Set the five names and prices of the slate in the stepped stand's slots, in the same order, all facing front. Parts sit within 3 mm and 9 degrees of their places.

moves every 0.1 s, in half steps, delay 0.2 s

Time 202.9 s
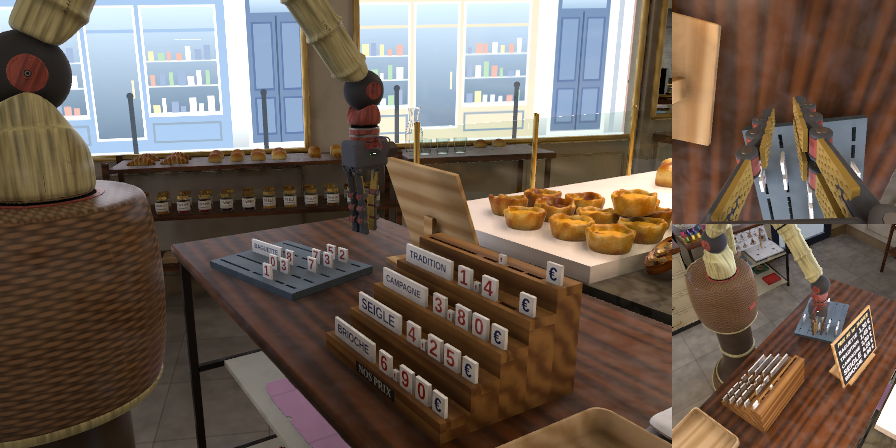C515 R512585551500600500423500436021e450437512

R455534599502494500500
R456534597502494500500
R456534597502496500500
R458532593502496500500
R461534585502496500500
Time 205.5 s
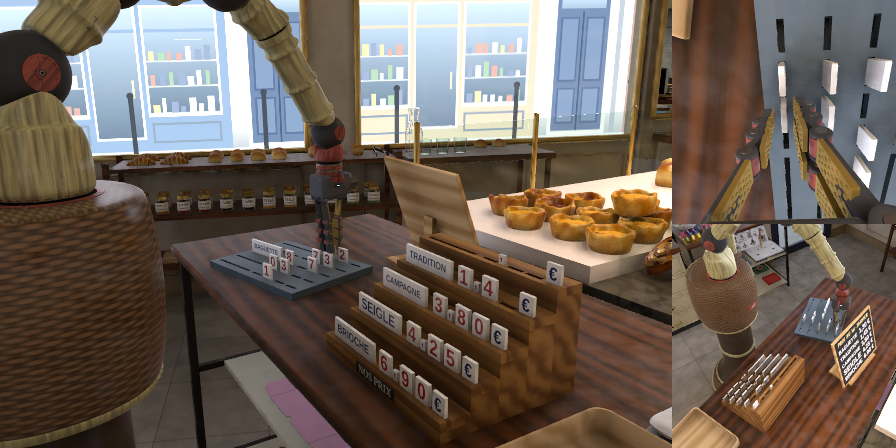C515 R493610594500600500427500431021e445461543

hold
hold
R500496498500498500479
hold
hold
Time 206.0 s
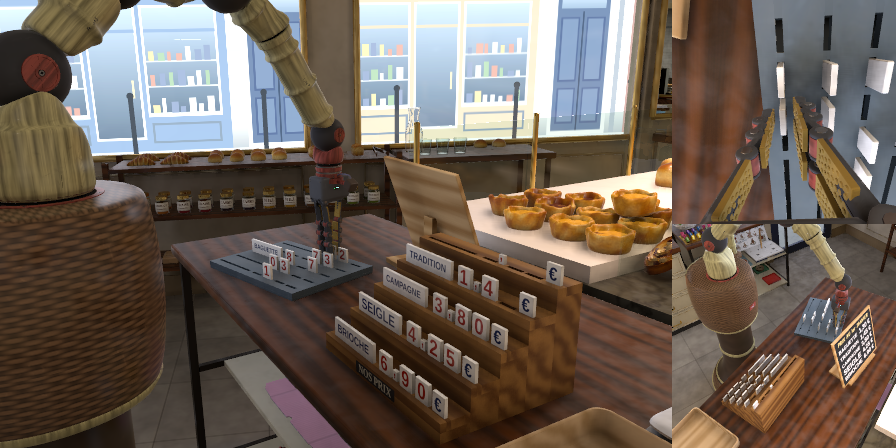C515 R493611594500600500428500431021e445461543

hold
hold
hold
hold
hold
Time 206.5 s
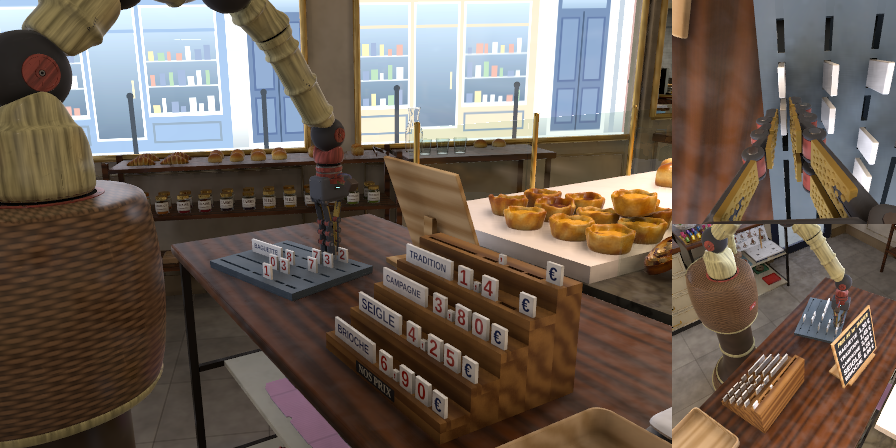C515 R493611594500600500428500431006e445461543

hold
hold
hold
hold
R500490496
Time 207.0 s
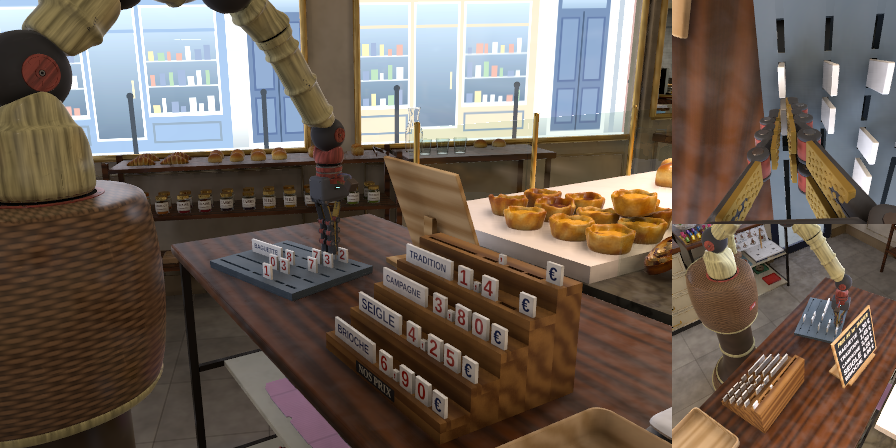C515 R493611594500600500428500431005e445461543

R498476496
R498452498
R498424496
R505412486
R513418465500502500500
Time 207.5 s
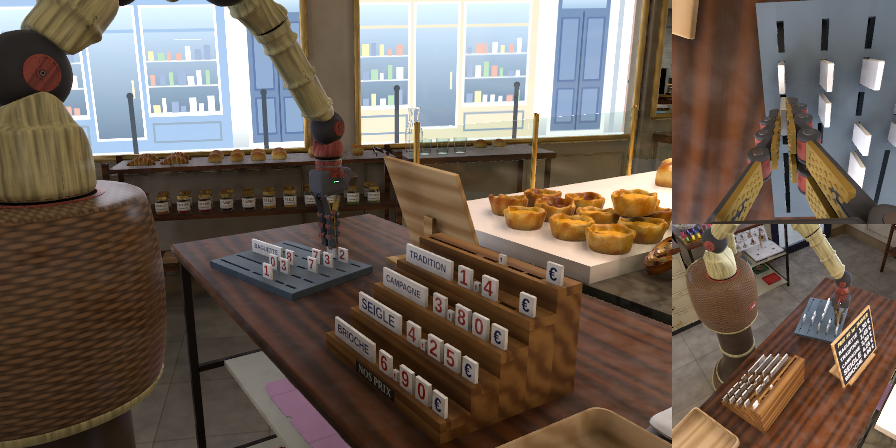C515 R493603594500600500428501431005e443455541

R525436440
R535452415500504502500
R543460399498504502500
R543464393498504500500
R545462395498504500500
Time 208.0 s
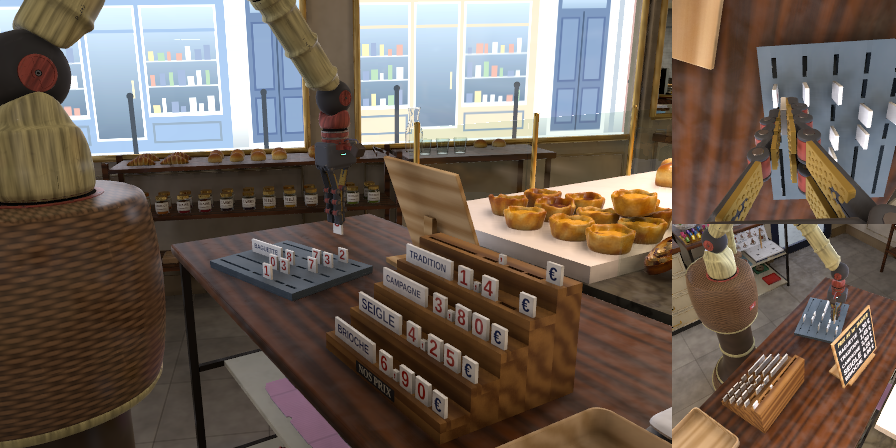C515 R499588579500600501426500433005e444442529

R543462395498504500500
R545462397498504500500
R543462395498506500500
R545462395
R545462395500506498500
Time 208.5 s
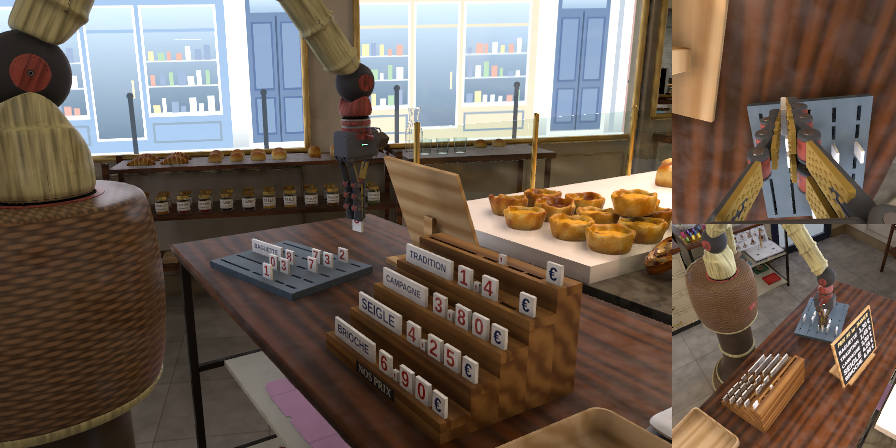C515 R510580556500600501424500435005e447435516

R545462397498506498500
R543462397498506500500
R543462397498506500500
R543462397
R543464397498506500500
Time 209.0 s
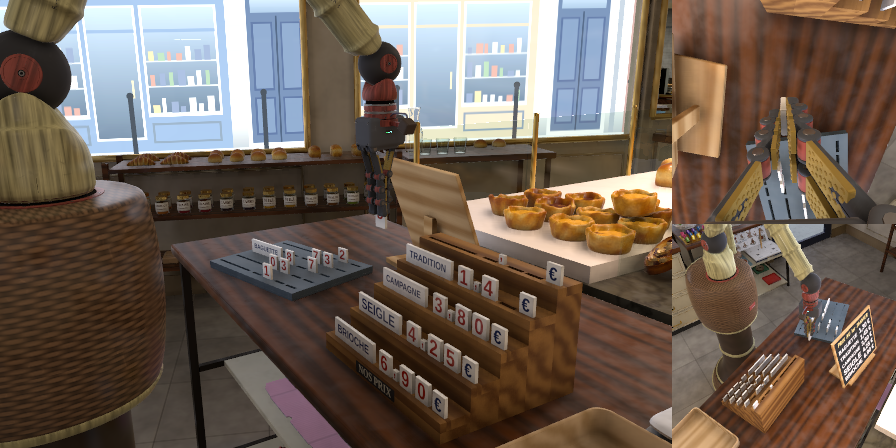C515 R521571530500600501421500439005e449429502

R543468395498506500500
R545476395498506500500
R543486393498506500500
R543494393498506498500
R543496393498506498500
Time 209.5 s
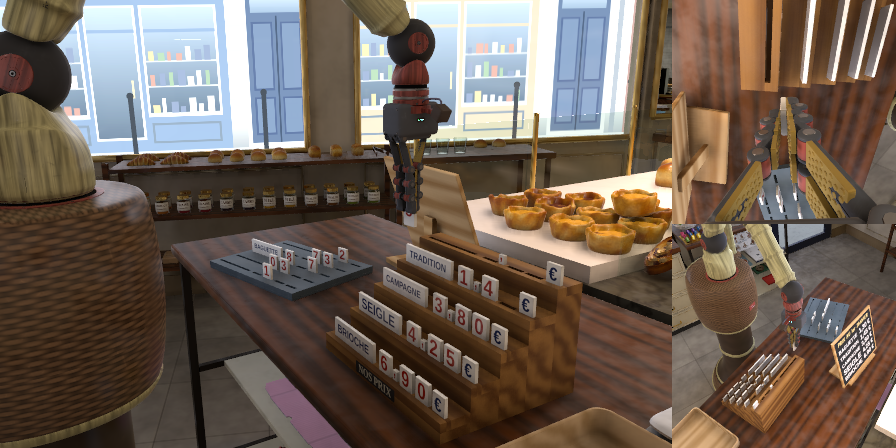C515 R533564503500600501418500443005e452427488

R543496395498506498500
R543494395498506500500
R543496395498506500500
R543496393
R543496393500504498500
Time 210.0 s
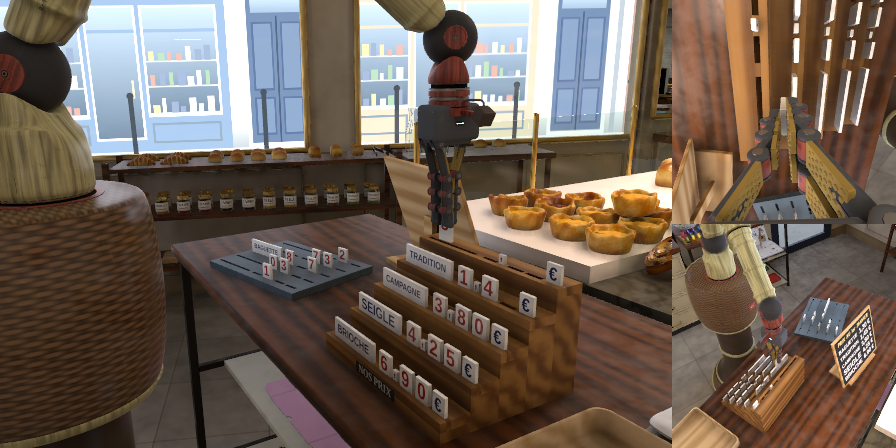C515 R546564474499600500415500448005e460432473

R543494393500504498500
R539498399498504498500
R536502409498504498500
R526520430
R518542457
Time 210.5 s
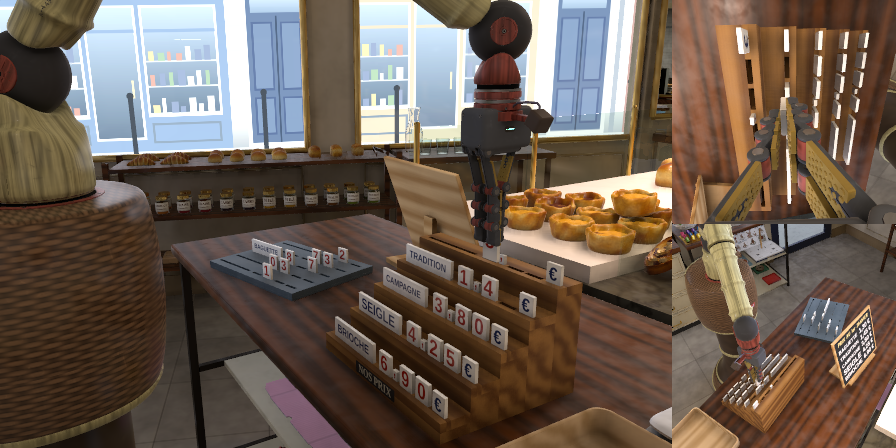C515 R556564450500600501413500450005e465438462

R505556484498500500500
R498548498
R496528502
hold
hold
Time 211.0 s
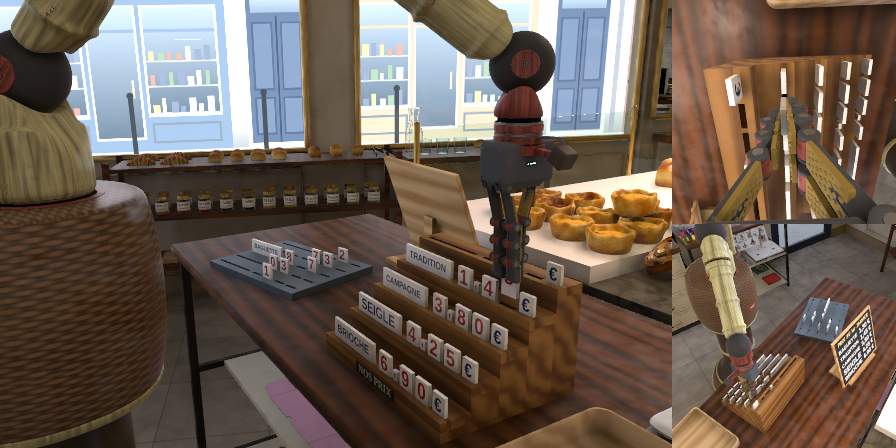C515 R560575442500600500413500451005e471448456

hold
hold
hold
hold
R496496504
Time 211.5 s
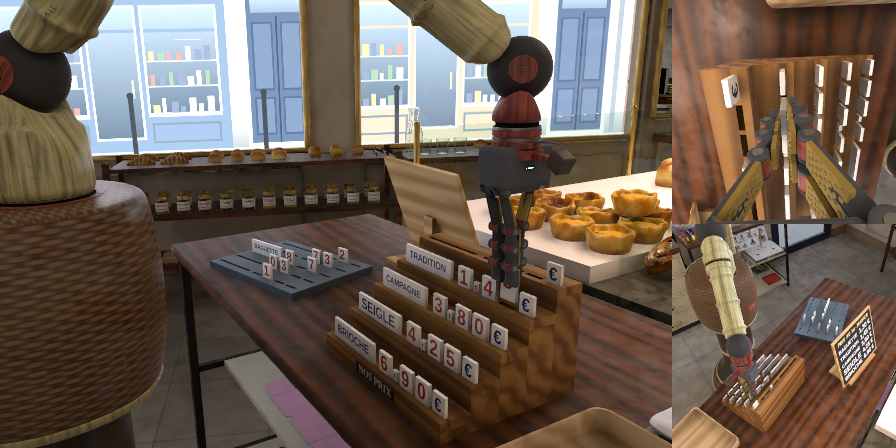C515 R559576442500600500413500451005e472448456

R494496503
R494496503
hold
hold
hold
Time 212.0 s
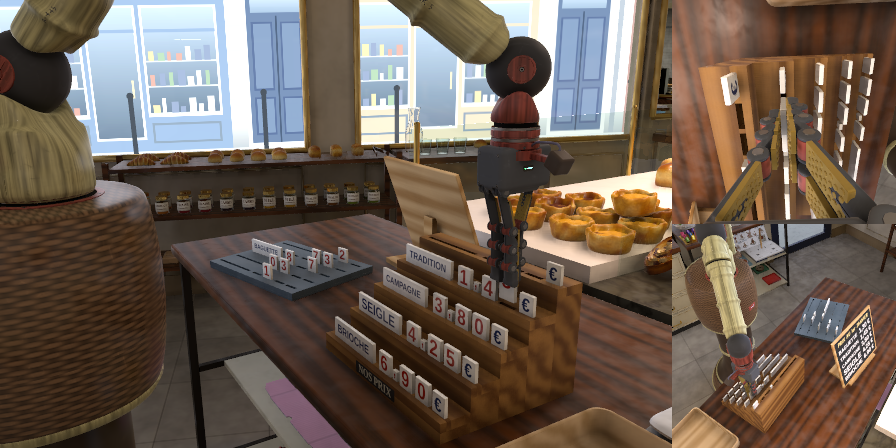C515 R559576442500600500413500451005e471448457

hold
R498502500
R498506498
R496508498
R496506500
R496508502
R496508502
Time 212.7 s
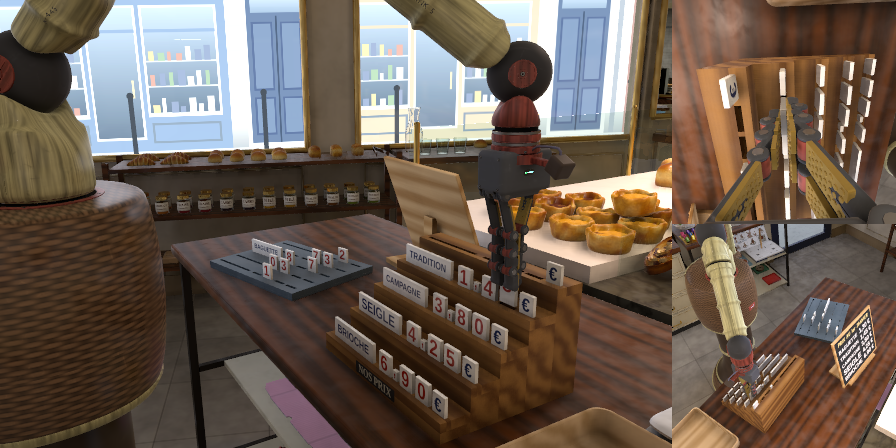C515 R559577442500600500413500451005e472449456

R496508500
R498506500
R498506500
R498504502
R496502502
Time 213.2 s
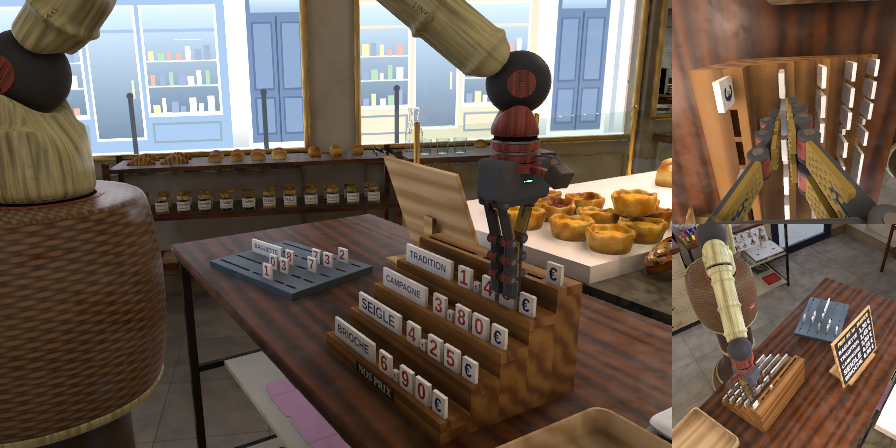C515 R559580442500600500413500451005e473451456

hold
hold
hold
hold
R496498500
hold
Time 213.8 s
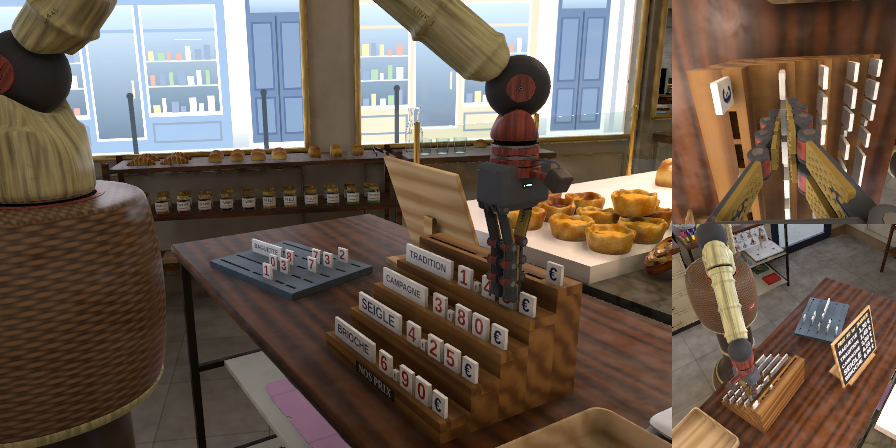C515 R559581442500600500413500451005e473451456

hold
R496498500500500500515
hold
hold
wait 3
R496490500
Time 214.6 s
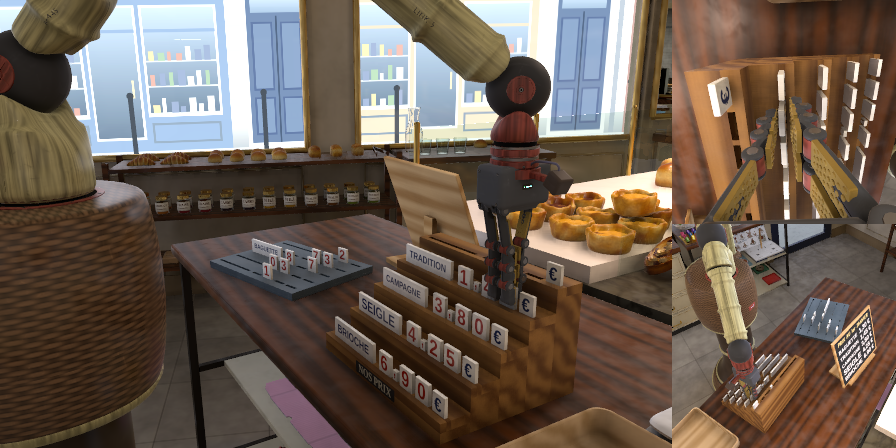C515 R559582442500600501413500451021e473452456

R496476500
R496458502
R491436507
R480434524
R464454551
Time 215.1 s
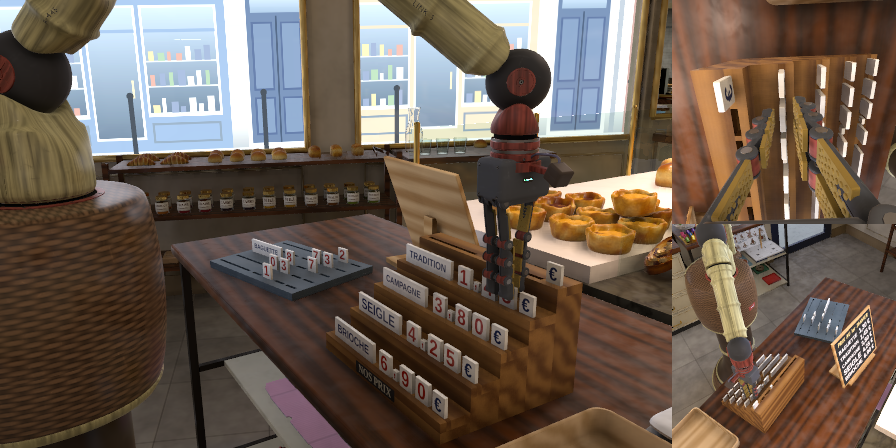C515 R559577442500600500413500451021e471447457

R447482576500498500500
R436498593500496500500
R433500599500496500500
R429500600500496502500
R429500598500496502500
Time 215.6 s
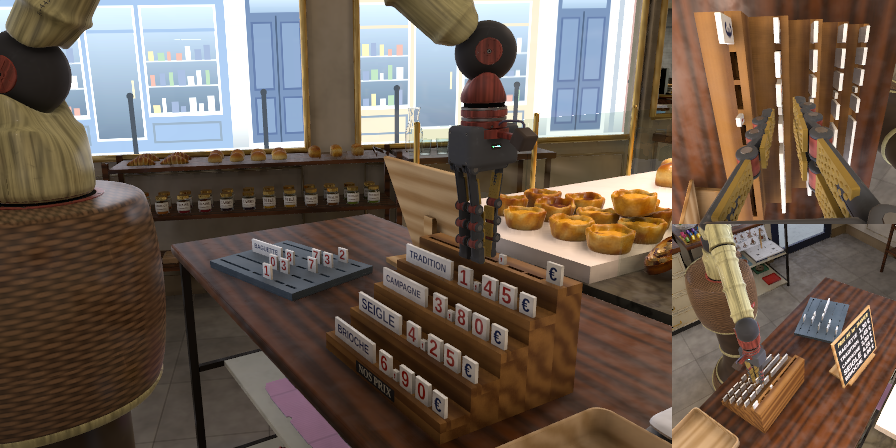C515 R548570458501600500414501450021e462436466

R429500598502496500500
R429502600502496500500
R431500601502496500500
R431502601502494502500
R431502601502494502500
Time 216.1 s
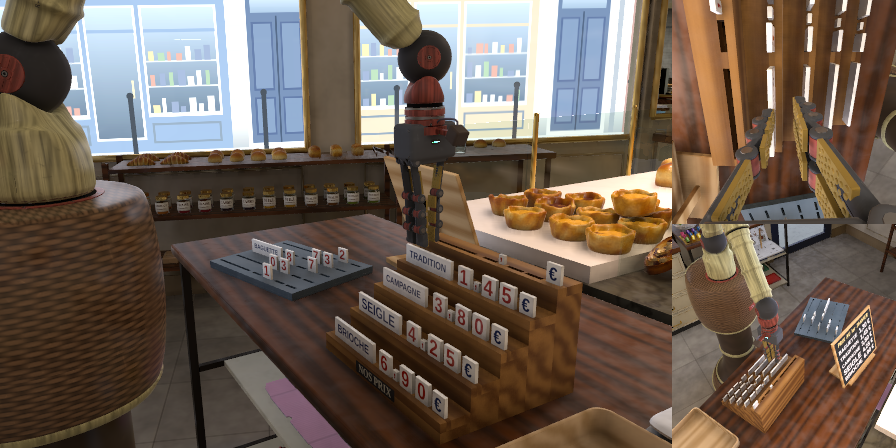C515 R531571483501600500415501447021e453428479

R431508601
R431514599502496500500
R431522599502494500500
R432526597502494502500
R431526599502494502500
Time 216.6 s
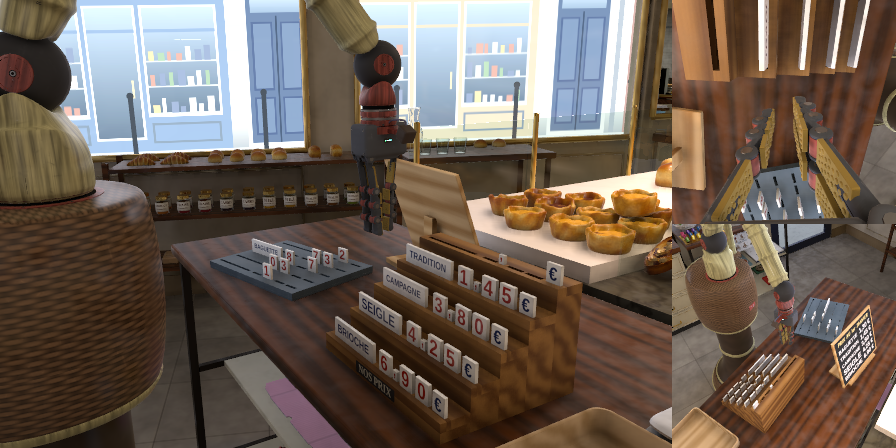C515 R514574508501600500418500443021e445425491

R431526599502494500500
R432526597502494500500
R434526597502496500500
R434526597502496500500
R434528597502494500500
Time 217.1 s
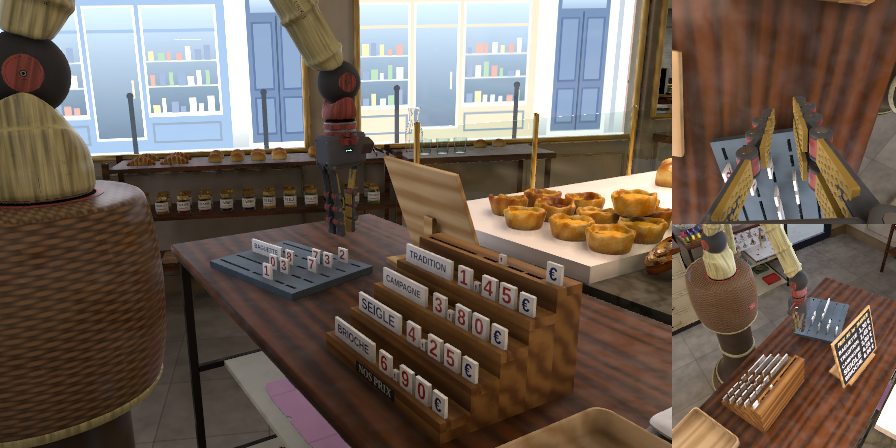C515 R497581533500600500421500439021e440427506

R434528597502494502500
R434526597502494502500
R434526597
R434526595502496500500
R436526595502496500500
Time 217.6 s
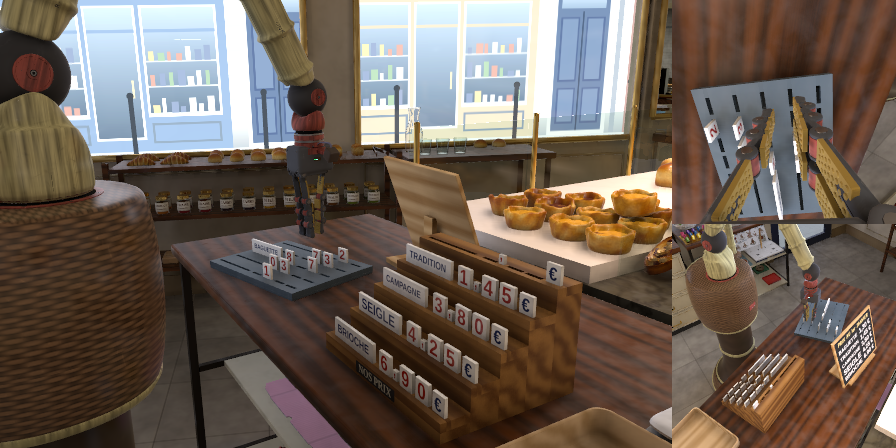C515 R480588558500600499424500435021e435432522

R436526595502494500500
R436526597
R436526597502496500500
R436526595504496502500
R440526589
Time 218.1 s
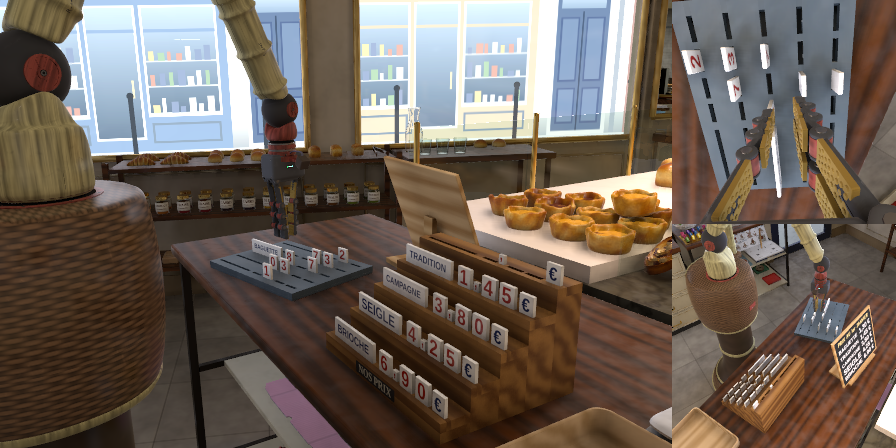C515 R464596583501600499426500433021e427440538

R449526576502498500500
R465522553502498500500
R480514528
R493504509
hold
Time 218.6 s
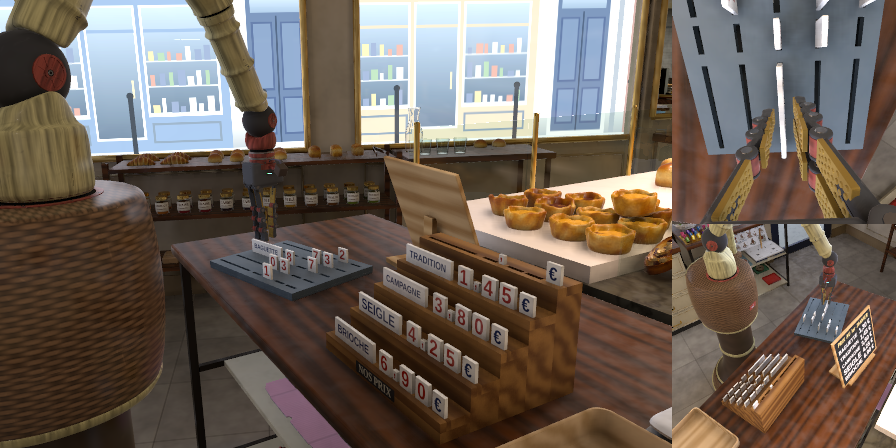C515 R451603602501600499428500431021e421448548

hold
hold
hold
hold
hold
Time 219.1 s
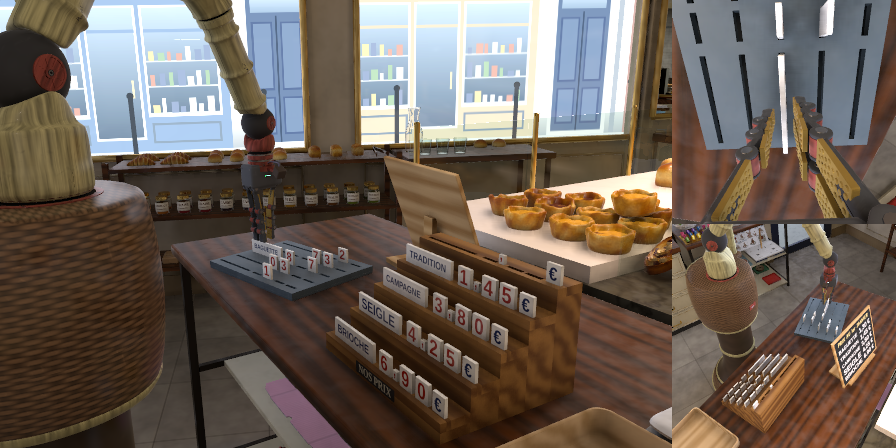C515 R451604602500600500428500431021e421448549

R503496494
hold
hold
hold
R500508496
R500522496
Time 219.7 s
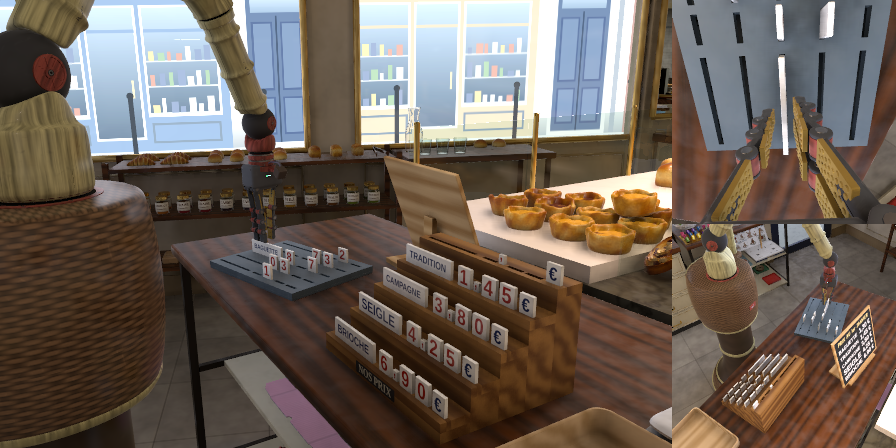C515 R451604602500600500428500431021e422448548

R500532496
R502530498
R500518498
hold
hold
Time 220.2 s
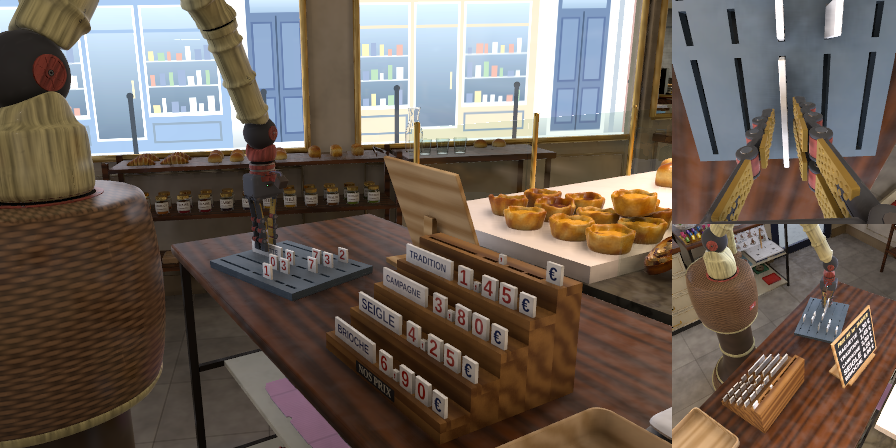C515 R451610602500600500428500431021e423452550

hold
hold
R500498498500500500479
hold
hold
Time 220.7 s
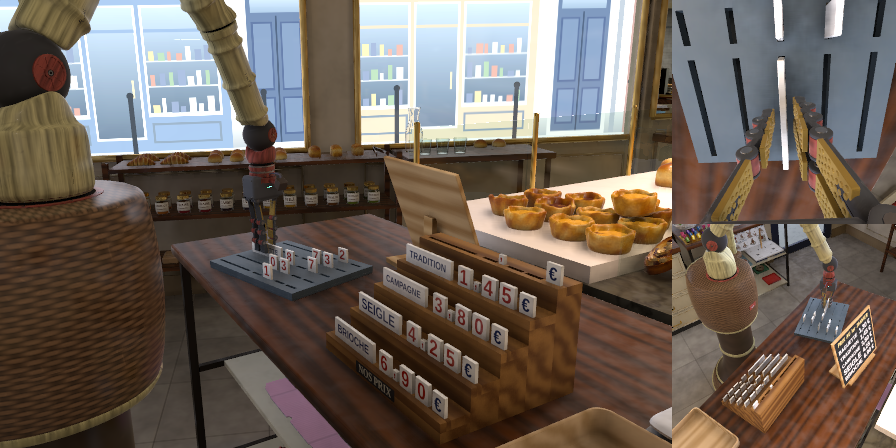C515 R451611602500600500428500431021e423453551

hold
hold
hold
hold
hold
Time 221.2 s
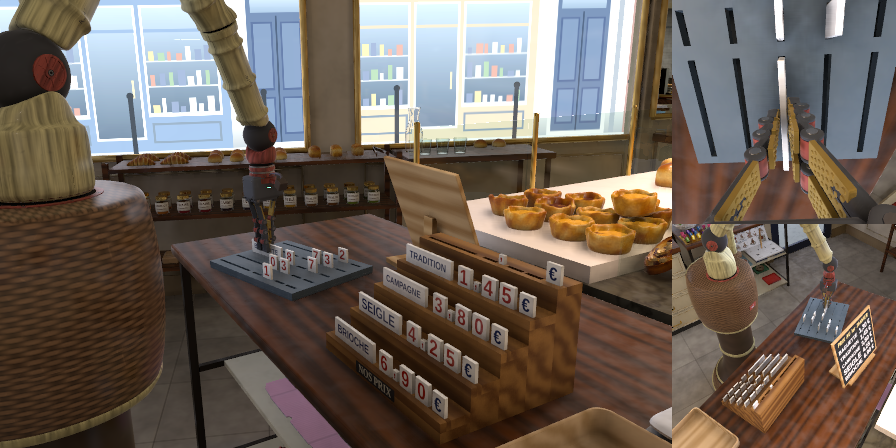C515 R451611602500600500428500431006e423453551

hold
hold
R500488496
R500476496
R500450498
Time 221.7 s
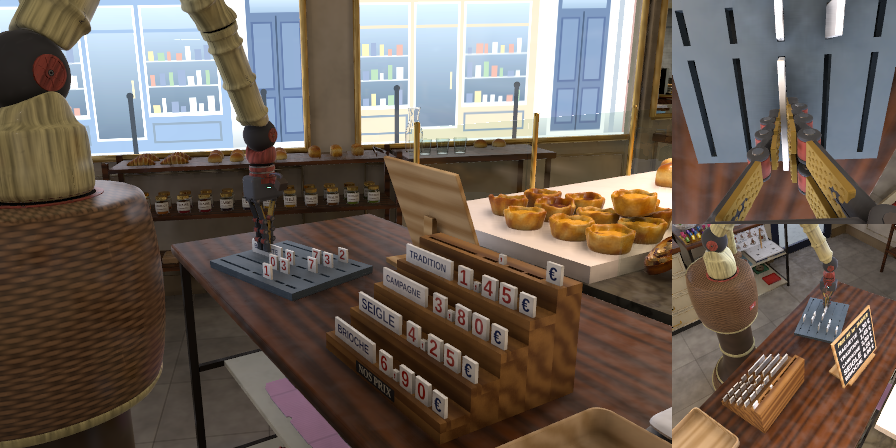C515 R451610602500600500428500431005e423453551

R498424496
R507412489
R520420472
R538440449500502500500
R558456429500504500500
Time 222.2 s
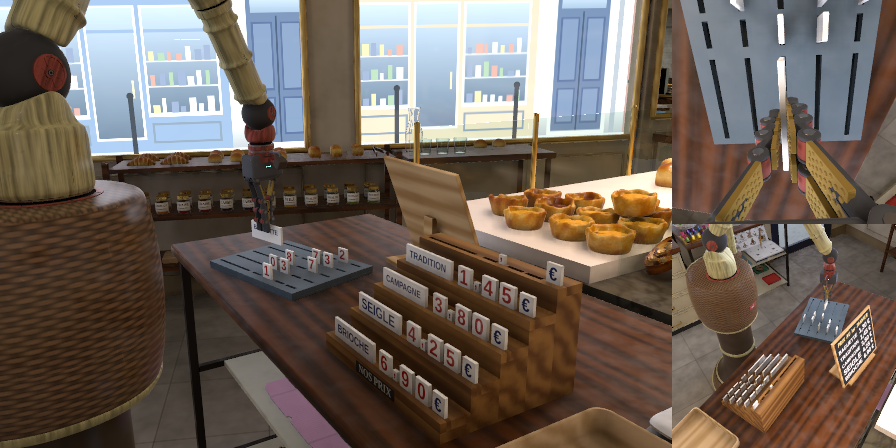C515 R453594600501600501428501431005e421441544

R569466416498504500500
R574468412498506500500
R572468412498506500500
R572466412498506500500
R572468412498506500500
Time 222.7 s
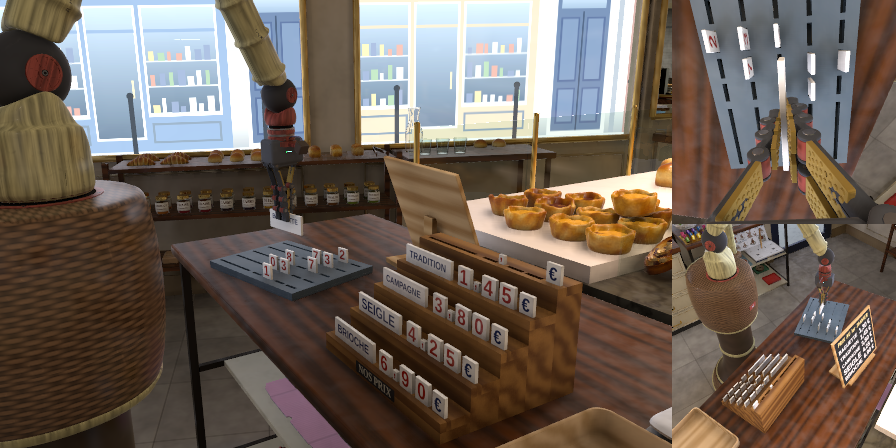C515 R470585580500600501425500434005e428432530

R574468412500506498500
R572468412498506498500
R572468412498506498500
R572466412498506500500
R574468412498506500500
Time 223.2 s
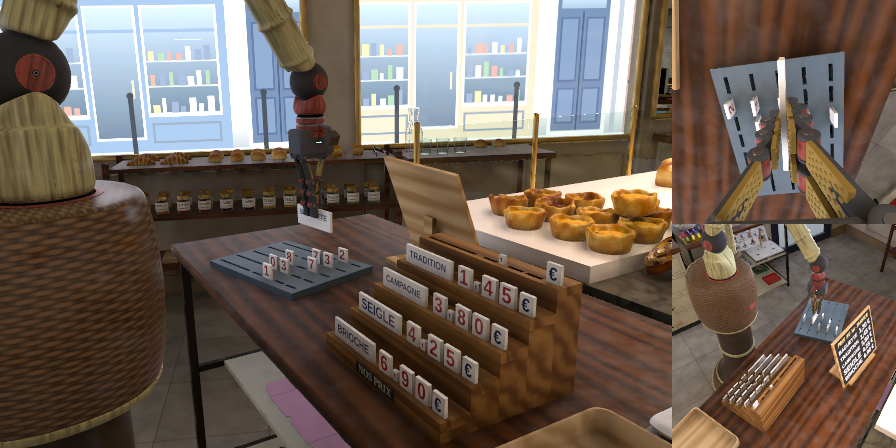C515 R488578559500600501421500438005e435427516

R574466412498506498500
R574468412498506498500
R572468412500506500500
R572468412500508500500
R574466412498508498500
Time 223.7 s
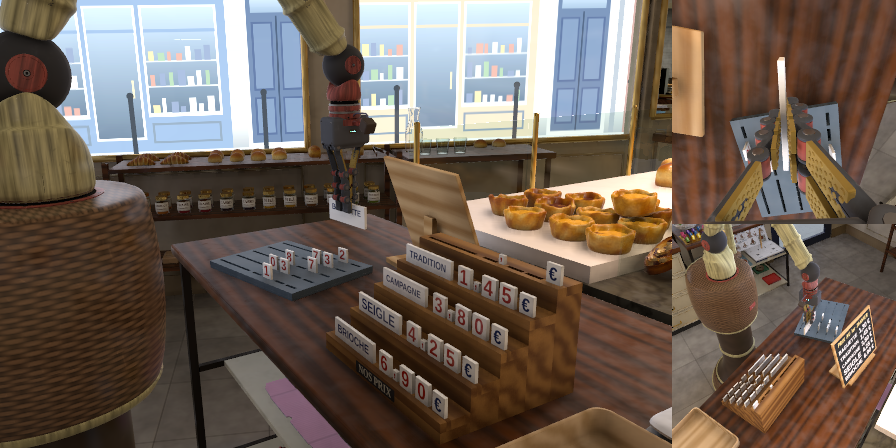C515 R506570537500600501418500442005e441425503

R574466414498506498500
R572470414498506500500
R572476414498506500500
R572480412498506498500
R572482412498506498500
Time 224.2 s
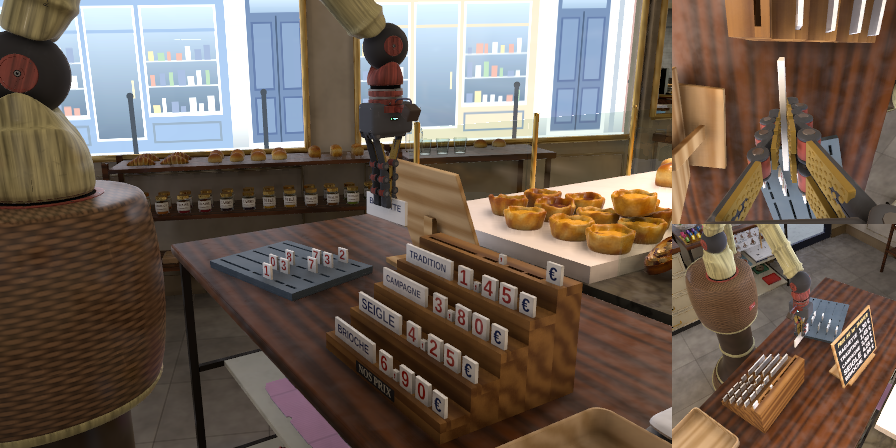C515 R525563515499600501415500447005e448425492

R572480412
R570482414498504500500
R561492425500504498500
R545510444
R527524466498502498500
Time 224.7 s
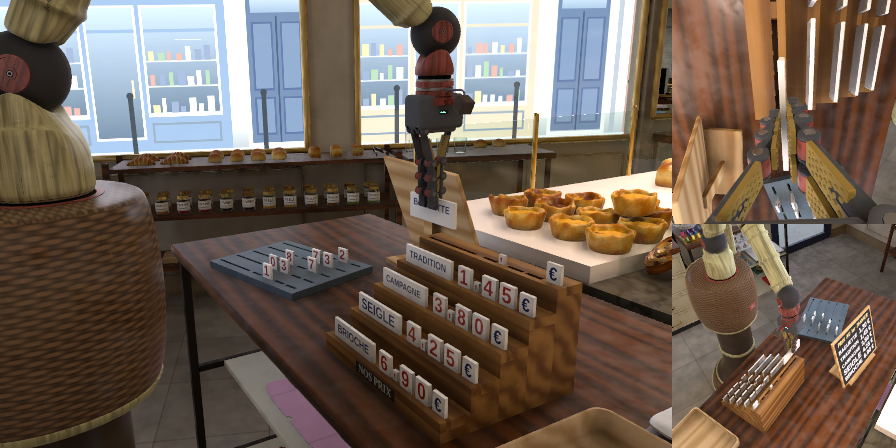C515 R542560495499600500413500451005e456429484

R511528487
R500522500
R496510502
hold
R496496500
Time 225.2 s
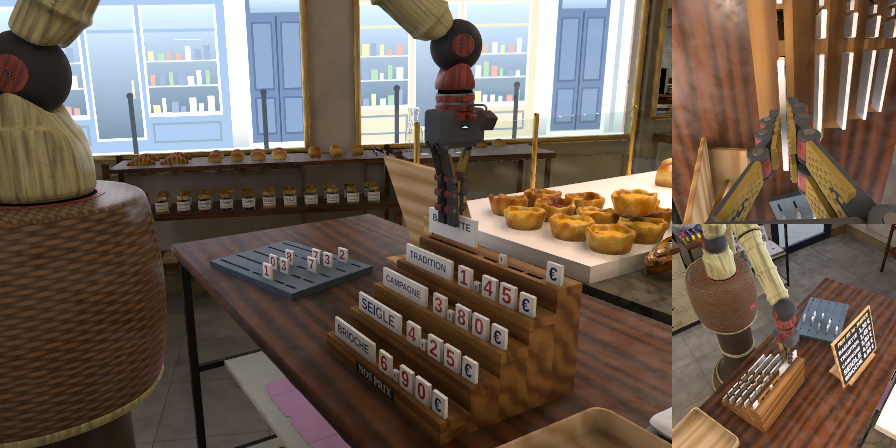C515 R547567489500600500412500452005e462435480

hold
hold
hold
R496496502
R494494503
hold
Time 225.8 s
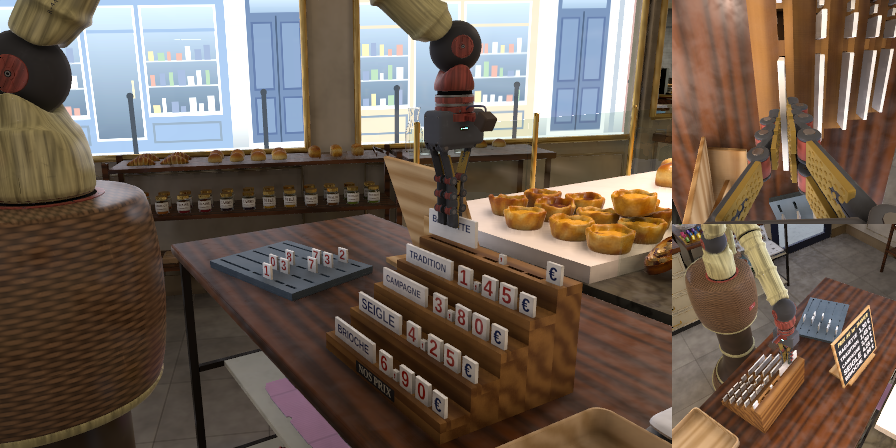C515 R547567489500600500412500452005e462435480

hold
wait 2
R498498500
R498502500
R498506498
R498508498
